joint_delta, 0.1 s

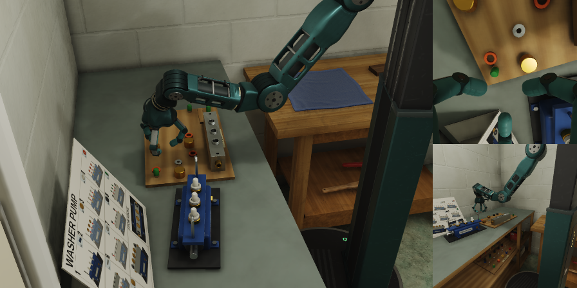R joints -20 32 79 -33 -87 -128, 582 118 117, 2 1 -100, -79 61 -1, 48, tips 0 -32 137, 28 16 137, -28 16 137. Torso joints 717. Base. Camera 333 1253 934, 6 -82 -57, -100 -7 -2

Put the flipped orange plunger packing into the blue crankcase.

R503528426465491587501t500500500i500500500m499500500 B500500500
